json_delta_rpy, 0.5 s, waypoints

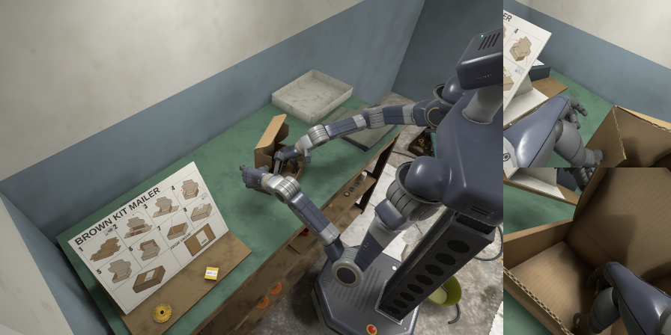R 540 7 847, 0 1 -100, 94 35 0, 37, tips 14 10 124, 15 80 124, 6 44 70, -10 41 62, -21 40 56. L 591 170 984, 43 -73 -53, -86 -51 0, 47, tips 15 -4 124, 15 -87 126, 6 -44 75, -10 -40 66, -22 -39 60. Base. Camera 159 822 1840, 38 -56 -74, -83 -55 -1

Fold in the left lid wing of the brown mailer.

{"right": {"position": {"x": -0.8, "y": -1.5, "z": -12.0}, "rotation": {"roll": -0.3, "pitch": 0.1, "yaw": -0.1}, "grip": 0.37, "thumb": {"thumb_x": 0.6, "thumb_y": 2.6, "thumb_z": 0.6}, "index": {"index_x": 0.0, "index_y": 1.8, "index_z": 0.8}, "middle": {"middle_x": 0.0, "middle_y": 0.0, "middle_z": 2.1}, "ring": {"ring_x": 0.0, "ring_y": 0.1, "ring_z": 2.3}, "little": {"little_x": -0.3, "little_y": -0.9, "little_z": 2.3}}, "left": {"position": {"x": 8.6, "y": -17.4, "z": -1.0}, "rotation": {"roll": -0.5, "pitch": 0.0, "yaw": -19.9}, "grip": 0.00, "thumb": {"thumb_x": 1.3, "thumb_y": -24.6, "thumb_z": -2.4}, "index": {"index_x": 1.2, "index_y": 21.6, "index_z": -3.4}, "middle": {"middle_x": 0.0, "middle_y": 0.0, "middle_z": -3.0}, "ring": {"ring_x": 0.0, "ring_y": 0.0, "ring_z": -1.5}, "little": {"little_x": 0.9, "little_y": 0.0, "little_z": -1.5}}, "base": {"forward": 0.0, "left": -0.1, "turn_left": 0.0}}
